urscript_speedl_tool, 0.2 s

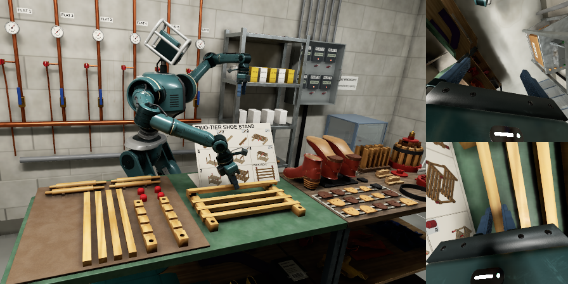R 131 525 1148, 39 91 16, 37 0 -93, 21. L 191 215 1815, 0 100 0, 33 0 94, 110. Base. Camera 578, 2 28 96, 100 -7 0

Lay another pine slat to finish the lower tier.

speedl(in_tool([-0.023, 0.000, 0.052, 0.00, 0.00, 0.00]), a=5) # right
rq_move(255) # right
speedl(in_tool([0.000, 0.000, 0.000, 0.00, 0.00, 0.00]), a=5) # left
rq_move(0) # left
set_base([0.000, 0.000, 0.00])
